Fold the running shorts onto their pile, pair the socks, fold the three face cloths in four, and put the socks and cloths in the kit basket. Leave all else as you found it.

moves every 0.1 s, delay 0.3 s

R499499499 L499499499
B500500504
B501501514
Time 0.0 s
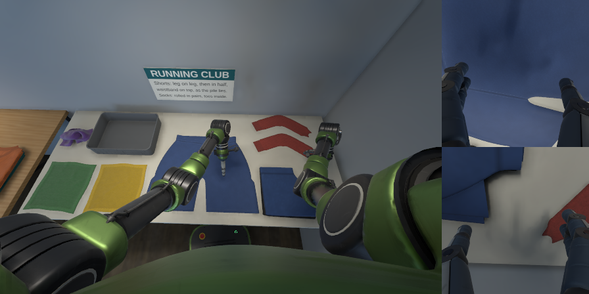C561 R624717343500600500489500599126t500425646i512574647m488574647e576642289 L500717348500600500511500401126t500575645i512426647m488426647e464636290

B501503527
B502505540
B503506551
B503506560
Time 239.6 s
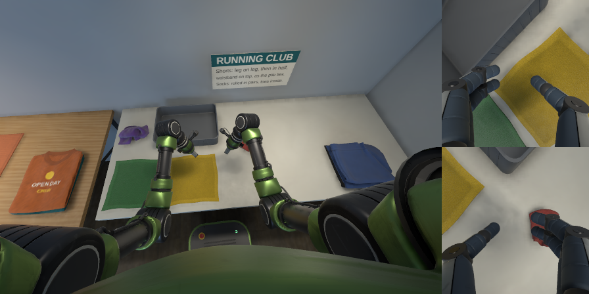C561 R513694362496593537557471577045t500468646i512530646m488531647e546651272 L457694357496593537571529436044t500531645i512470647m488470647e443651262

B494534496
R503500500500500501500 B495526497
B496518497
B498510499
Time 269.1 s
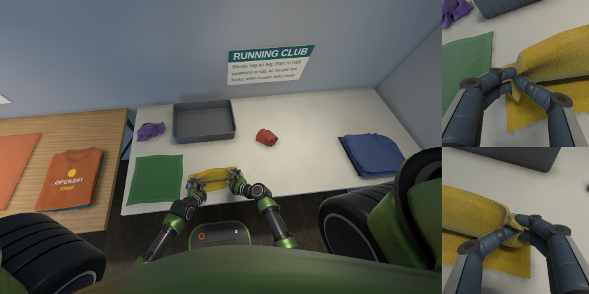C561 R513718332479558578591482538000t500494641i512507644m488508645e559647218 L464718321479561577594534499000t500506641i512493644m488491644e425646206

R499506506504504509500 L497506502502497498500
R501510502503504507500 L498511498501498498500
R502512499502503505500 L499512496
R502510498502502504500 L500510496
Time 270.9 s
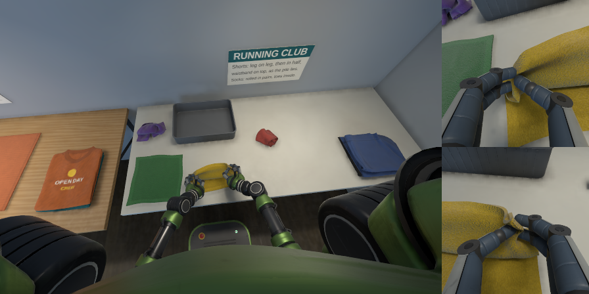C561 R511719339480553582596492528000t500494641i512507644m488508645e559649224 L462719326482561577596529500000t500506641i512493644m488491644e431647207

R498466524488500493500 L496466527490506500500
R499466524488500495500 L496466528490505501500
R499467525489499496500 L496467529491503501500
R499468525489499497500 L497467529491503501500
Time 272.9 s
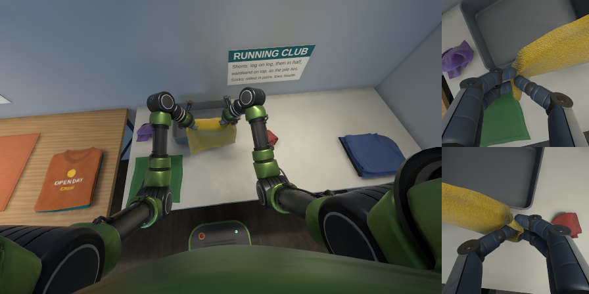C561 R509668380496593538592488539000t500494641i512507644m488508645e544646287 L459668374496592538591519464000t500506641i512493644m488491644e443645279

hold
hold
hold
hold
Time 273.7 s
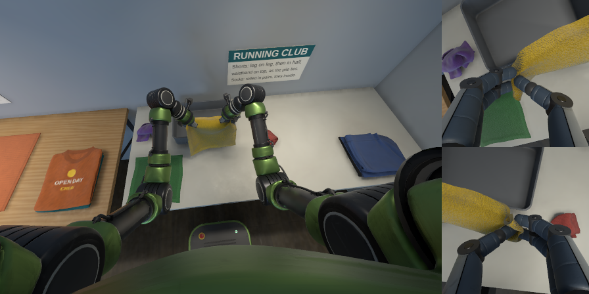C561 R509666381496593537592488539000t500494641i512507644m488508645e543645289 L459667375496593537591519463000t500507641i512493644m488491644e443644281

hold
hold
hold
hold
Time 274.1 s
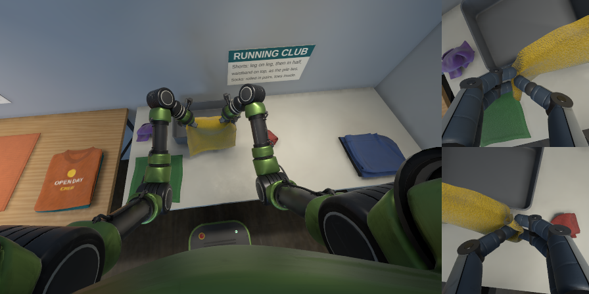C561 R509666382496593537592488539000t500494641i512507644m488508645e543645289 L459666375496593537591519463000t500507641i512493644m488491644e443644281

hold
hold
hold
hold
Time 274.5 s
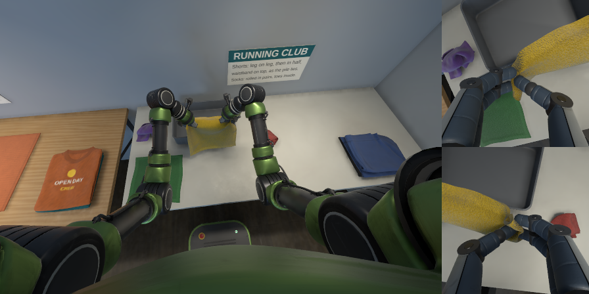C561 R509666381496593537592488539000t500494641i512507644m488508645e543645289 L459667375496593537591519463000t500507641i512493644m488491644e443644281

hold
hold
hold
hold
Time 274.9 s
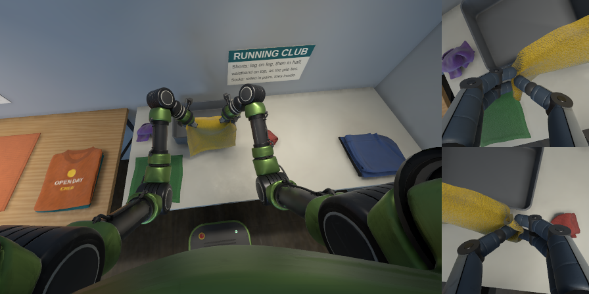C561 R509666381496593537592488539000t500494641i512507644m488508645e543645289 L459666375496593537591519463000t500507641i512493644m488491644e443644281

hold
hold
hold
hold
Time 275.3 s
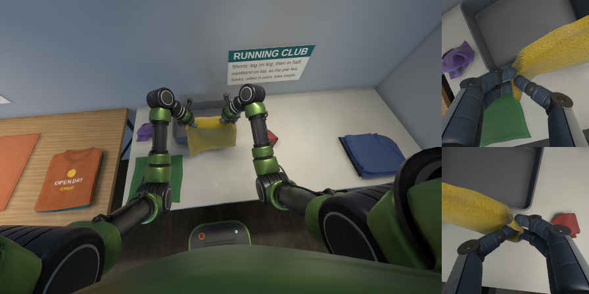C561 R509666381496593537592488539000t500494641i512507644m488508645e543645289 L459666375496593537591519463000t500507641i512493644m488491644e443644281

hold
hold
hold
hold
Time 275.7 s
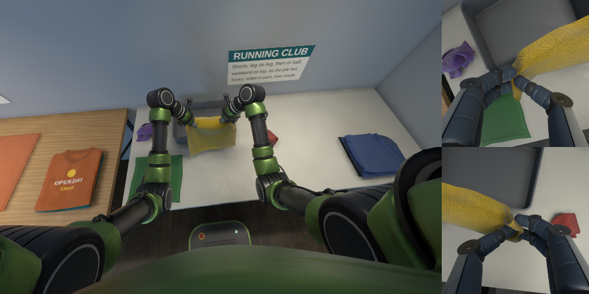C561 R509666381496593537592488539000t500494641i512507644m488508645e543645289 L459666375496593537591519463000t500507641i512493644m488491644e443644281

R501504493 L501504494
R502508487500499500500 L501508488
R502514480500498500500 L502514481
R502517474501497499500 L503517476501500500500
R503519471 L504519473
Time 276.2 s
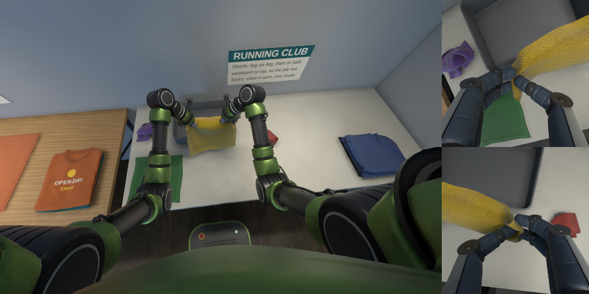C561 R509667381496593537592488539000t500494641i512507644m488508645e543646289 L459667375496593537591519463000t500506641i512493644m488491644e443644281

R503520470501498499500 L503520472
R503520470 L503520471500501500500
R503520470500498500500 L503519471
R504519470 L503519470500501501500
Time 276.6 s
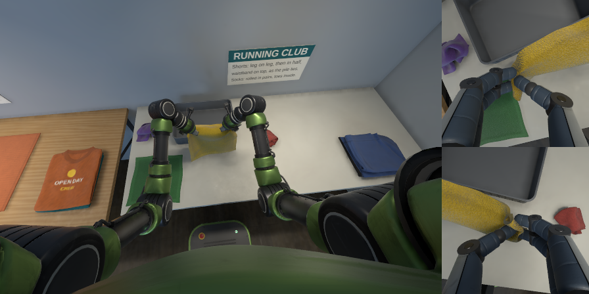C561 R510673372496593537590487541000t500494641i512507644m488508645e545649281 L460673367496593538591519463000t500506641i512493644m488491644e443648273

R504519470500498499500 L503519469500502501500
R503519470 L503520469
R503519470500499499500 L503520470
R503520471500499499500 L503521471500501501500
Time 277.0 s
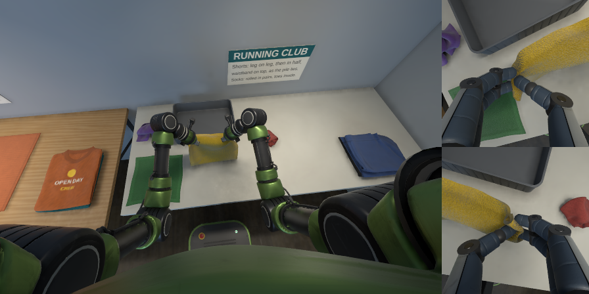C561 R511680363495593537589487543000t500494641i512507644m488508645e547652270 L461680357496593537591519462000t500506641i512493644m488491644e443651262

R503521471 L503521471
R503522472500498500500 L503522472500502501500
R503522473 L503522472
R503522474 L503523472
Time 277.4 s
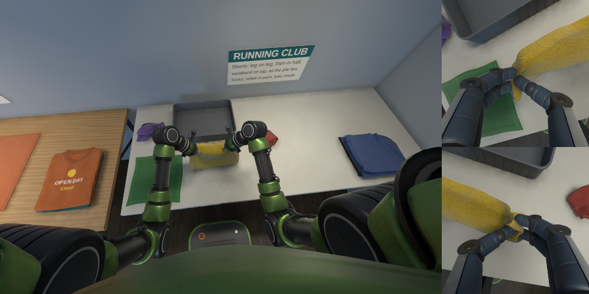C561 R512686353496593537589486544000t500494641i512507644m488508645e549654260 L462687348496593537590520461000t500506641i512493644m488491644e442653252

R503522474500499499500 L503524473500501500500
R503523475 L503524473
R503522476500499499500 L503524474500501500500
R503521479 L502522477
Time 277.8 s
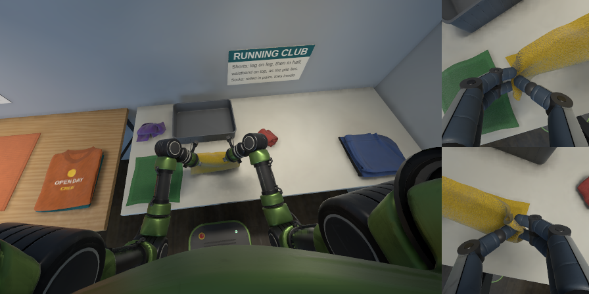C561 R513694344495593537588486545000t500494641i512507644m488508645e552654250 L463695339496593537589521459000t500506641i512493644m488491644e442654241

R502519482501499500500 L502520480500501500500
R502515485 L501516484
R502512488500499500500 L501512487500501501500
L500507492
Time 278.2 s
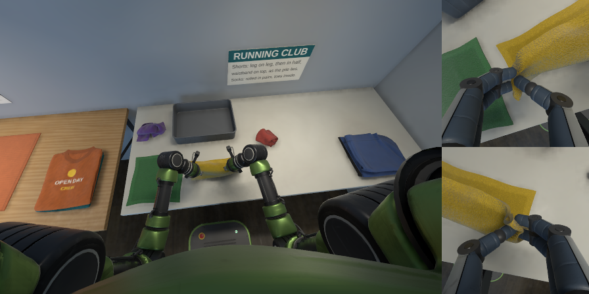C561 R513702336496593537587486546000t500494641i512507644m488508645e554653242 L464703331496593537588521458000t500506641i512493644m488491644e441654232

hold
L500500499
hold
hold
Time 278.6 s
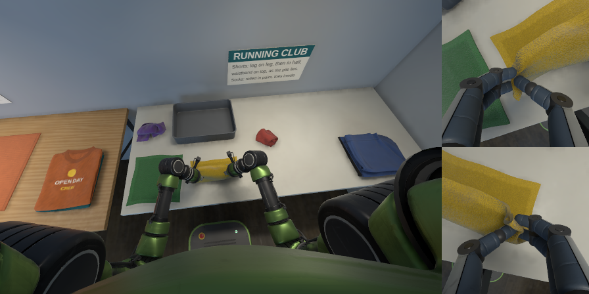C561 R514706333495593537587485547000t500494641i512507644m488508645e555653238 L464707327496593537588521457000t500506641i512493644m488491644e440653228

hold
R500500499 L500500499
R501504500500500499500 L500503500
R502509502 L501508502
R502514506 L502513506500500499500
R502517509500500499500i500480490 L502516509
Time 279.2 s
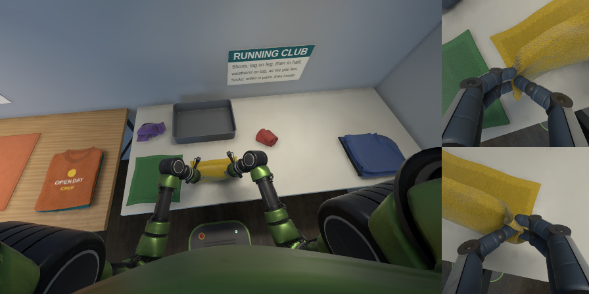C561 R514706333495593537587486547000t500494641i512507644m488508645e555653238 L464707327496593537588521457000t500506641i512493644m488491644e440653228

R502516514 L501516513
R501515517499500499500 L500514516499500500500
R500513519498500500500 L499512519498500500500
R499512519497500500500 L499512519497500500500
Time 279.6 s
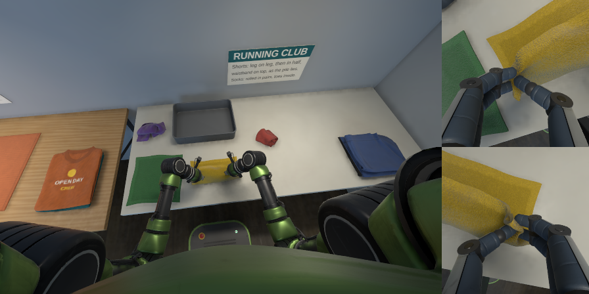C561 R514711335496593537587485547000t500494641i512507644m488508645e554653240 L465711329496593537588521457000t500506641i512493644m488491644e440653230

R499513519496500499500 L498512519496500499500
R499514517496500499500 L498513517496500499500
R499514515496500499500 L499512515496500499500
R500512513496500500500 L499511512496500500500
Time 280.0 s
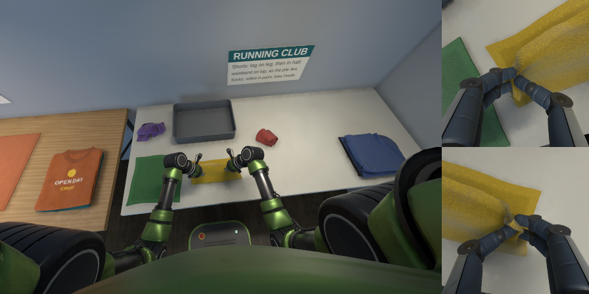C561 R514716342496594534587486548000t500494641i512507644m488508645e552654247 L465717336497594535588519457000t500506641i512493644m488491644e441654237

R500510510496500500500 L499509509497500500500
R500508507 L499507507497500500500
hold
R500501501
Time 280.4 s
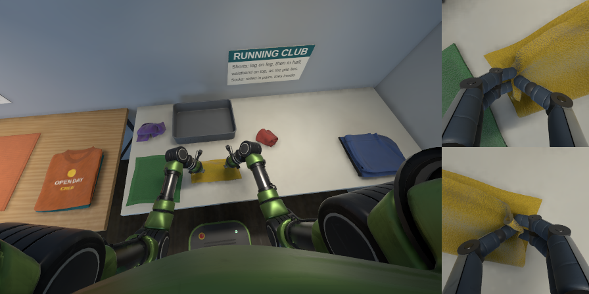C561 R514722348497596529587488548000t500494641i512507644m488508645e550654255 L465721341497595530588516456000t500506641i512493644m488491644e442654246

R500499500500500499500 L499500499
hold
hold
R500501501498500500500i500481490m500480489 L499501501499500500500
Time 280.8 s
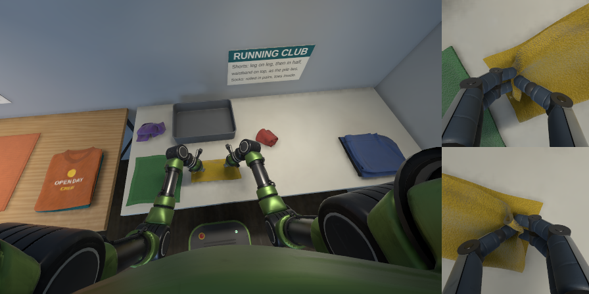C561 R514723349497596528587489549000t500494641i512507644m488508645e549654259 L464723343497596528588515455000t500506641i512493644m488491644e442653250

R501502502497500500500t500520489i500482491m500481490 L499502502497500500500t500479488i500518491m500519491
R501502503497500500500t500514493i500487494m500486493 L498502503497500500500t500485492i500513494m500514494
R501501502497501500500t500500501i500499500m500498499 L498502502497500500500t500499500i500500499m500502499
R501500502t500491504i500508502m500507501 L498501501t500509504i500492502m500494502
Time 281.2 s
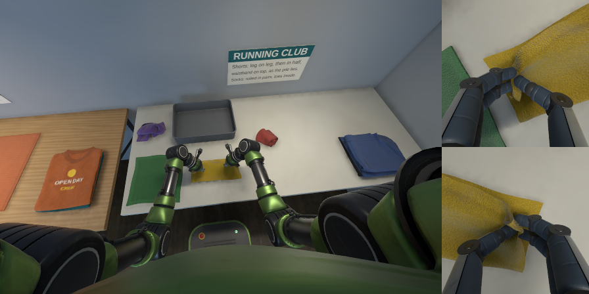C561 R514723350498596526587489549000t500494641i512507644m488508645e549654260 L464723343497596527588515455000t500506641i512493644m488491644e442653250

Rt500488504i500510501m500509501 Lt500512504i500490502m500491502
Rt500486503i500511501m500511501 Lt500514503i500488502m500489501
Rt500492502i500506501m500507501 Lt500507501i500494501m500494501
R501499500t500494500i500506500m500506500 L500499500499500500500t500506500i500494500m500494500
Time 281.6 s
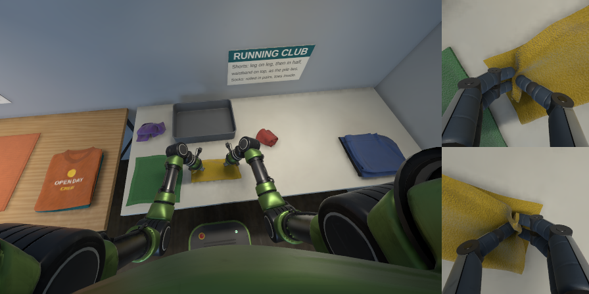C561 R514724350498597523587490549002t500491643i512510646m488510646e549653262 L464724344498597524588513455002t500509643i512491645m488490645e443653253

Ri500504500m500504500 Li500496500
R501499500499500500500t500496500i500505500m500505500 Lt500505500i500494500m500494500
Ri500504500 Lt500503500i500496500m500496500
Rt500495500i500505500m500505500 L500499499t500505500i500494500m500494500
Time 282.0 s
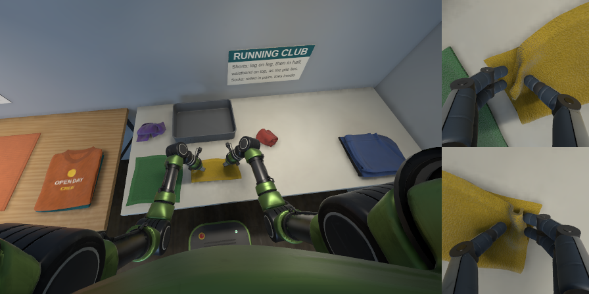C561 R514724351498597523587490548026t500478646i512520647m488520647e549653263 L464724344497597523588513455025t500522646i512480647m488480647e443653254

R500498499 L499498499i500496500m500497500
R499494499499501500500t500494500i500506500m500506500 L498494499499499499500t500505500i500495500m500495500
R499489498498502500500t500497500i500504500m500504500 L496489498498499499500
R498482497498504501500t500494500i500506500m500506500 L494482498498499499500t500504500i500496500m500496500
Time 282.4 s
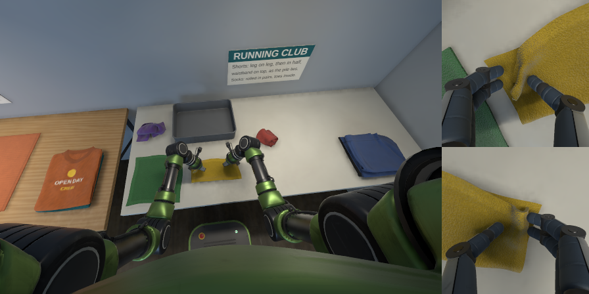C561 R515724351498597522587491549035t500473646i512526647m488526647e549653263 L464724344497597523588513455036t500527646i512474647m488474647e443653254

R497478496497505501500t500496500i500503500m500504500 L493478497497498500500t500503500i500497500m500497500
R497477496497505501500t500495500i500504500m500504500 L493477497t500503500i500497500m500497500
R497479496498505501500i500504500m500503500 L494479497498498500500
R498483496498504500500m500503500 L495483498498499499500
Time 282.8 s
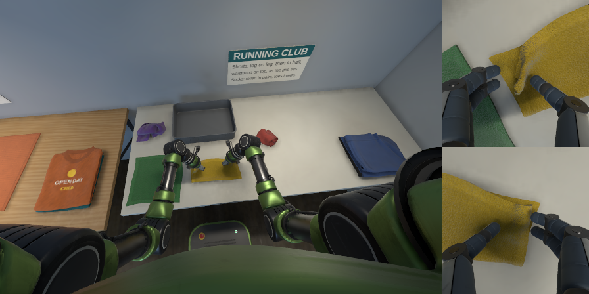C561 R514720350498598520588492546046t500468646i512531647m488531647e549653263 L462720344498598521589511455045t500532646i512470647m488470647e442653254

R498487497499503500500 L496487498498499499500
Rt500499500
L499497499
hold
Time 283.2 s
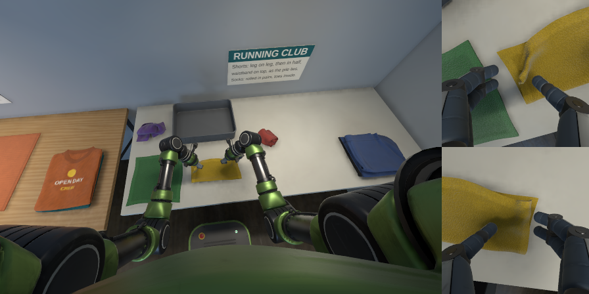C561 R513713349498598518591494541053t500464646i512535647m488535647e549653262 L460713343498598518590509457049t500534646i512468647m488468647e442653254

hold
R495499497499502501500t500499500i500501500m500501500 L493498499501499500500
R489499495498505501500t500497500i500503500m500503500 L486497500501498500500t500499500i500501500m500501500
R481500492497508501500 L476495499502497500500
R475501490496510501500t500496500i500504500m500504500 L470494499503496500500
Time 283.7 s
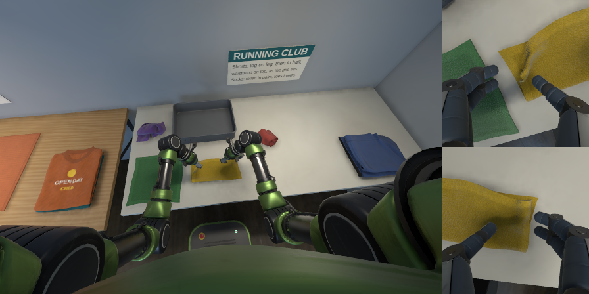C561 R513712349498598517591494540055t500464646i512535647m488535647e549653262 L459712343499598517590509457049t500534646i512468647m488467647e442653254

R472503489496511501500 L465495498504496500500t500495499i500504499m500504499
R470505489495512501500m500503500 L464496497504496500500t500498500i500502500m500502500
R470508490495512501500 L466496497503496500500t500494499i500504499m500504499
R470512490495512501500t500499500i500501500 L470497496503496500500t500500501i500499500m500499500
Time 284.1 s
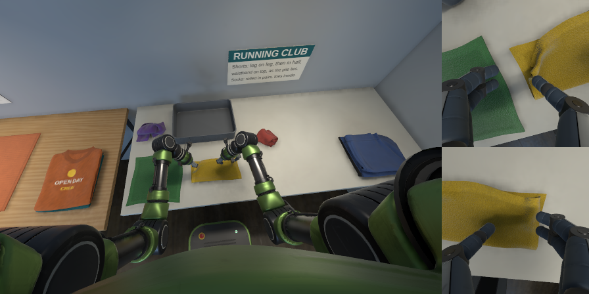C561 R507712347499599514594497533060t500461646i512538647m488538647e548653262 L452710343498598519591510460048t500533646i512468647m488468647e441653253

R473519491495510501500 L473498496503497500500t500501500i500501500m500501500
R478524493495508501500t500499500i500501500 L476498496503498500500t500502500
R486526495495505500500 L480498497i500500501
R494525498496503499500 L485499497
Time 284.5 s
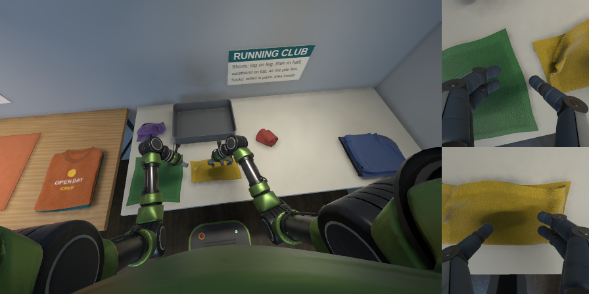C561 R497715344500600508598499518064t500459646i512540647m488540647e547653263 L440709343498597523593510465040t500528645i512471646m488471646e440653250

R499522499497501498500 L490500498
R500517499498500498500
R500509499 L498499499
R501504499
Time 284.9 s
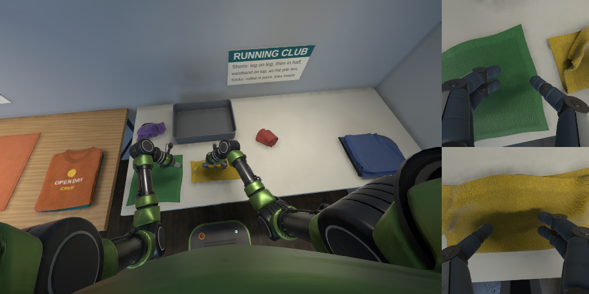C561 R491723342500600502599500511065t500458646i512540647m488541647e544653266 L433709342498597526594511467042t500530645i512471647m488471646e439653249

L500499499
Rt500499500
hold
Rt500501500
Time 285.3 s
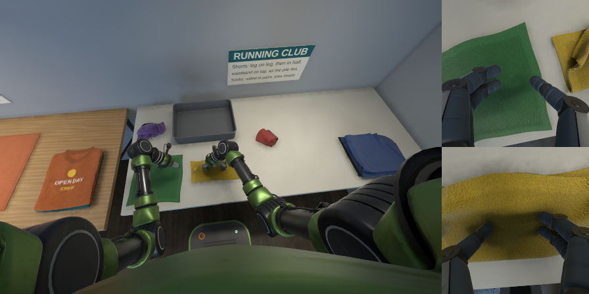C561 R490728342502600500599498511065t500459645i512541647m488541647e543652268 L431709342498597526594511467042t500530645i512471647m488471646e439653249

Rt500507500i500495500m500495500
Rt500513498i500490499m500490499
Rt500517497i500487498m500487498
Rt500514498i500488499m500488499
Ri500491499
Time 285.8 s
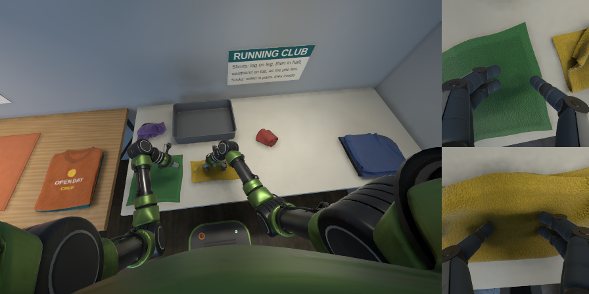C561 R490728342502600500599498511061t500461645i512539647m488539646e543652268 L431709342497597526594511467042t500530645i512471647m488471646e439653250

Rt500503500i500495500
Rt500498501i500500501m500499500
Rt500492502i500505501m500504501
Rt500489502i500507501m500507501
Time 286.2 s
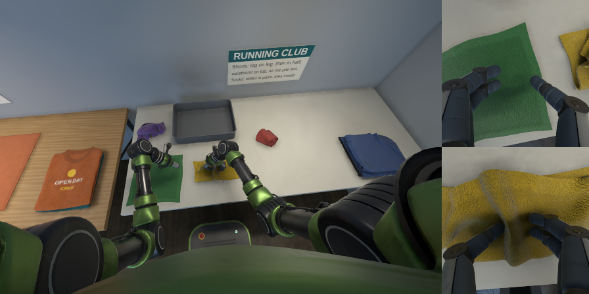C561 R490728342502600500599498511034t500476643i512527645m488527645e543652268 L431709342497597526594511467042t500530645i512471647m488471646e439653250

Rt500490502i500508501m500507501
Rt500491501i500507501m500507501
Ri500506501m500506501
Rt500495501
Rt500498500i500502500m500502500
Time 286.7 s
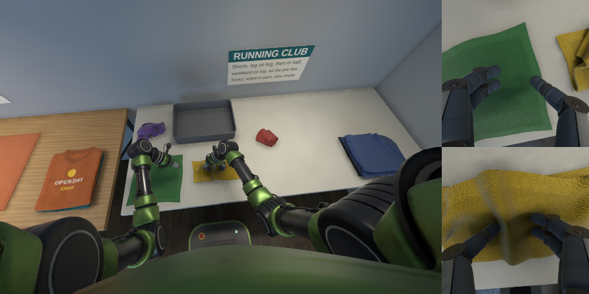C561 R490728342502600500599498511044t500469645i512530646m488530646e543652268 L431709342497597526594511467042t500530645i512471647m488471646e439653250

Rt500509499i500493499m500493499
Rt500520495i500485497m500484497
Rt500529491i500477495m500477495
Rt500525491i500479495m500479495
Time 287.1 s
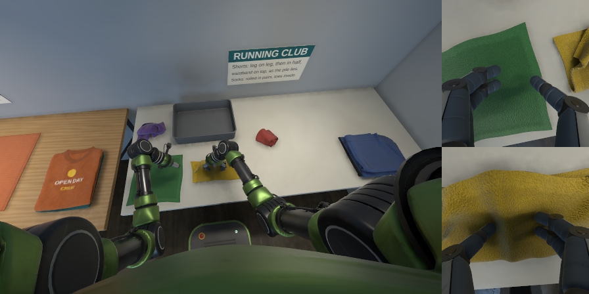C561 R490728342502600500599498511055t500463645i512535646m488535647e543652268 L431709342497597526594511467042t500530645i512471647m488471646e439653250

Rt500513497i500487498m500487498
Rt500502501i500495500m500495500
Rt500496503i500501501m500501501
Rt500488505i500508503m500508503
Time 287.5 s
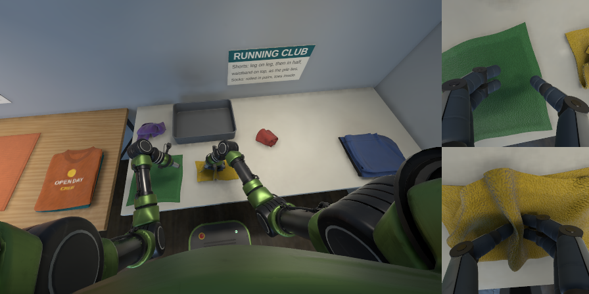C561 R490728342502600500599498511008t500490638i512515642m488514642e543652268 L431709342497597526594511467042t500530645i512471647m488471646e439653250

Rt500483506i500513503m500513503
Rt500484505i500513503m500513503
Rt500487503i500511502m500512502
Rt500490501i500508501m500509501
Ri500506501m500507501
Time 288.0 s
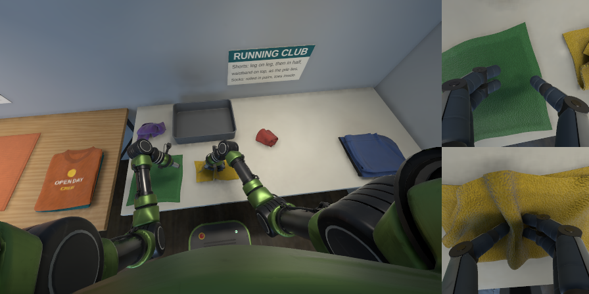C561 R490728342502600500599498511022t500480643i512520645m488519645e543652268 L431709342497597526594511467042t500530645i512471647m488471646e439653250

Rt500498500i500502500m500503500
Rt500511498i500492499m500492499
Rt500524493i500482496m500482496
Rt500533486i500474492m500474492
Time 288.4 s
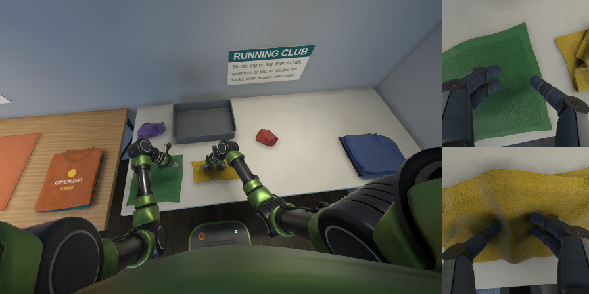C561 R490728342502600500599498511043t500469646i512529647m488529647e543652268 L431709342497597526594511467042t500530645i512471647m488471646e439653250

Rt500527487i500477492m500477492
R500500499t500514495i500486496m500486496
Rt500508499i500491498m500491498
Rt500503501i500495500m500495500
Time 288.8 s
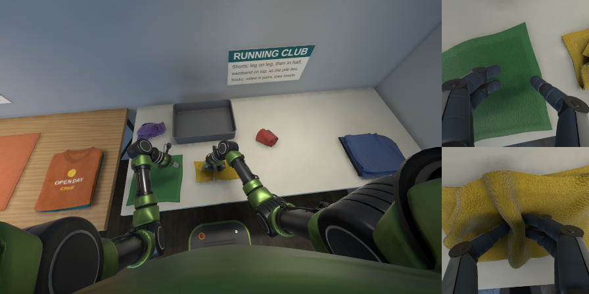C561 R490728342502600500599498511019t500483642i512520645m488520645e543652268 L431709342497597526594511467042t500530645i512471647m488471646e439653250

Rt500488506i500506503m500506503
Rt500486506i500507503m500506503
Rt500491504i500504502m500504502
Rt500503500i500498500m500498500
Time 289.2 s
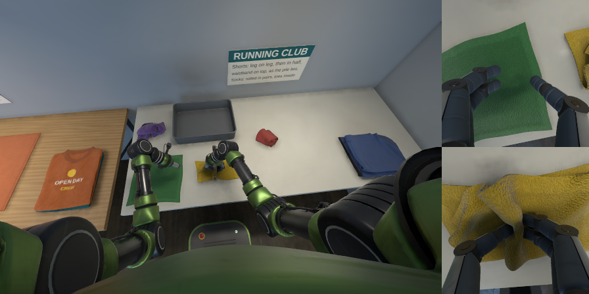C561 R490728342502600500599498511007t500490641i512514644m488514644e543652268 L431709342497597526594511467042t500530645i512471647m488471646e439653250

Rt500512496i500492497m500492497
R501502499t500516494i500488496m500488496
Rt500515493i500488496m500488496
Rt500516492i500487495m500487495
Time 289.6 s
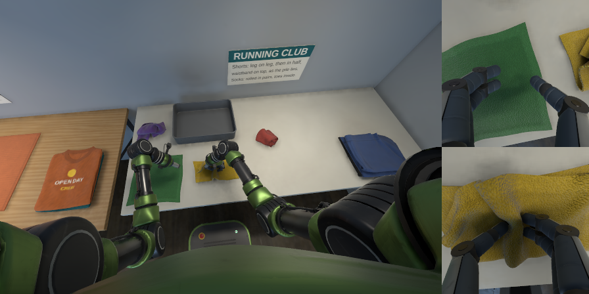C561 R490728342502600500599498511017t500482645i512517646m488517646e543652268 L431709342497597526594511467042t500530645i512471647m488471646e439653250

Rt500518491i500485494m500485494
Rt500524486i500480491m500481491
Rt500525486i500479491m500480491
hold
Rm500480491
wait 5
R501495499
R501488499500500501500
R502479499t500525485
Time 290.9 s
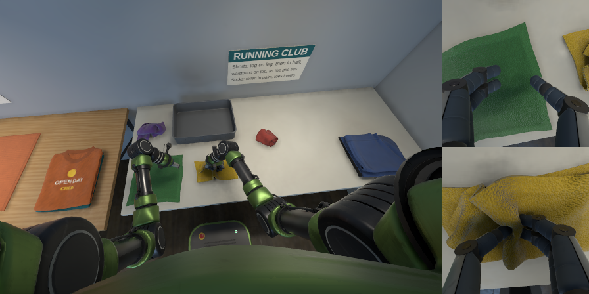C561 R490728342502600500599498511005t500489642i512512644m488511644e543652268 L431709342497597526594511467042t500530645i512471647m488471646e439653250

R503472499500500502500
R504468500
R505467500
R506468500
